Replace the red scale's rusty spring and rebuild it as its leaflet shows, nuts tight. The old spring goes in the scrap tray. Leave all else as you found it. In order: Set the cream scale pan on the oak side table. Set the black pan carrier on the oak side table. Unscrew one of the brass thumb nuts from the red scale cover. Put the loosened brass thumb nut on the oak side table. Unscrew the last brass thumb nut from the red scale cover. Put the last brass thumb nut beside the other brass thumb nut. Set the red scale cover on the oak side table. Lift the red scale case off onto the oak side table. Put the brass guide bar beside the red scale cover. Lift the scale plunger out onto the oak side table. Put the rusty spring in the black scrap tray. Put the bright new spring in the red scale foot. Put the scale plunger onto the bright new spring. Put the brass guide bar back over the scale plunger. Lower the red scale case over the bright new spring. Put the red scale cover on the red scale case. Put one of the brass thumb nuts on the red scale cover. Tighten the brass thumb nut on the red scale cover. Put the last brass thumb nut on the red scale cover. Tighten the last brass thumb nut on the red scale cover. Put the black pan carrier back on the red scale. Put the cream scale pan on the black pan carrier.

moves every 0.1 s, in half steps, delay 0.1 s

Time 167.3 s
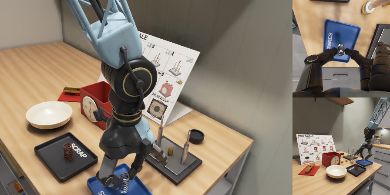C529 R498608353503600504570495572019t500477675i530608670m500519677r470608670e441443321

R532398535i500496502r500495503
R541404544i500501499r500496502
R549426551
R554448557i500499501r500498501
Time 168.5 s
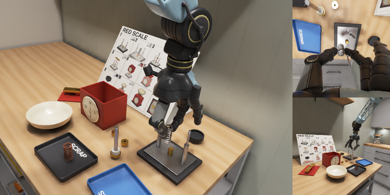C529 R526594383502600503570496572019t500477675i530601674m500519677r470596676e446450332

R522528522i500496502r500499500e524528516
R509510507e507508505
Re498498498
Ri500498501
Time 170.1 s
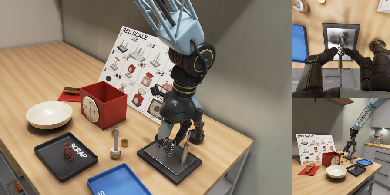C529 R530610387500600505570496571019t500477675i530596676m500519677r470595676e458463336

Rt500503499m500495499
R500500500500498500500t500499500m500499500
Rm500501500
Rt500499500
Rt500499500m500501500
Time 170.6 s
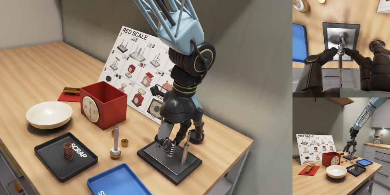C529 R530610387500600505570496572021t500476675i530596676m500521677r470595676e458463336

Rt500499500m500501500
Rt500496500m500504500
R498490500t500496500
R498460500i500507497m500504500r500507497
R496428500t500502501i500529481m500499501r500530481
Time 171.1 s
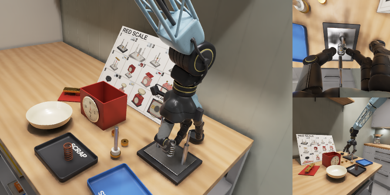C529 R530608387500600505570497572028t500473675i530596676m500524677r470595676e458463336

R490404501500498500500t500502500i500526482m500496500r500527482
R480400500500496500500t500499500i500520485m500501500r500521485
R472408501500494500500t500502500m500499500
R464430500500494500500i500502498m500497499r500502498
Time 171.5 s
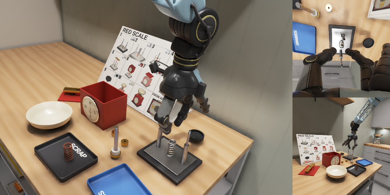C529 R527590387501600505568496573027t500473676i530623658m500523678r470623658e450454332

R452460501498492500500t500500501i500501499m500500501r500500499
R434484501498488498500t500500501m500499500
R414500501500484498500t500501500i500501499m500501500r500503497
R401510500500482498500r500503497
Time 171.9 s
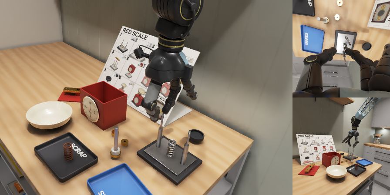C529 R516582387502600505563495578025t500474676i530625657m500522678r470620661e441445330

R396520501500480498500r500503497
R400528500500482498500
R413530499500484498500r500503497
R439524498500490498500r500503497
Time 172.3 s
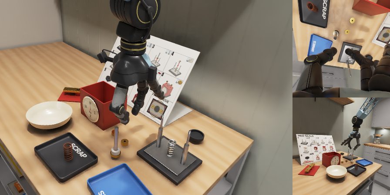C529 R494587387504600506551493586024t500475676i530625657m500522678r470618663e429438328

R470514501500494500500r500503497
Rr500504497
hold
hold
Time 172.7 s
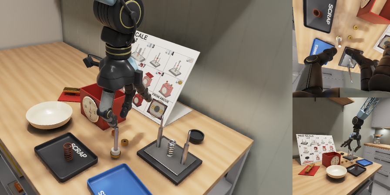C529 R490589387504600506549493587024t500475676i530625657m500522678r470617664e428437328

R494522501r500505496
R492544499r500505496
R494560499r500504496
R496560498
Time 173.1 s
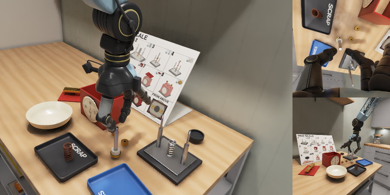C529 R489595387503600506549493587024t500475676i530625657m500523678r470623659e430439330

R498554498r500503497
R500546500t500502500m500499501r500503497
R500534500t500505500m500496501
R500524500t500505500m500496500
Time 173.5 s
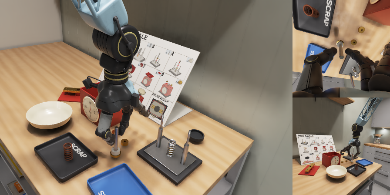C529 R489606387503600506549493587022t500476676i530625657m500522678r470621660e437444335

Rt500505500m500494500
R500504500t500505500m500494500
Rt500505500m500495500
Rt500505500m500494500
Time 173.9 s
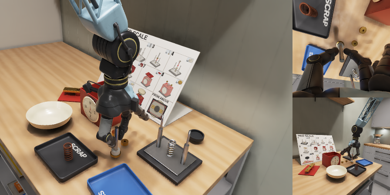C529 R489608387503600506549493587011t500481676i530625657m500516678r470621660e437445336

Rt500501500m500498499
Rt500504498i500498502m500492496r500502498
R500496500t500508496i500493506m500485493r500499501
R500478500t500511495m500482492r500495504
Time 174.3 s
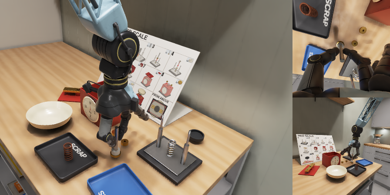C529 R489608387503600506549493587007t500483676i530623659m500514678r470620661e437445336

R504454500i500492506r500493506
R522430500500504500500t500511496i500492506r500492506
R542414500500508500500i500492506r500493505
R560406500500510500500i500492505r500495503
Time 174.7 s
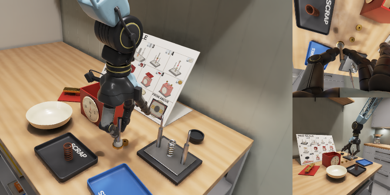C529 R493595387504600506551493586006t500484675i530613666m500513678r470610669e432440331

R570406501500512500500i500492505
R580414500500516500500i500492505r500501499
R587422501500518500500i500492505e515504486
R587430501500516500500i500492505
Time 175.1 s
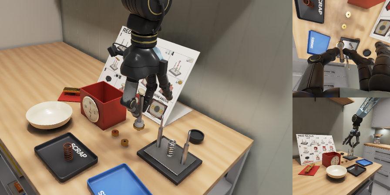C529 R506579387504600506558493581006t500484676i530605671m500513678r470603673e431438328

R578442500500514500500
R558468500500510500500
R540498502500508500500
R536540500500508500500
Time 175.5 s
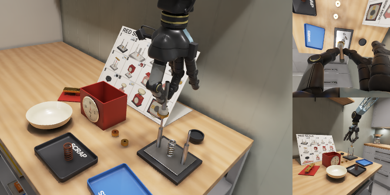C529 R521570387504600505565493575006t500484676i530598675m500513678r470603673e435441327

R540568500500508498500
R538580498500506498500
R532566501500506498500
R518538500
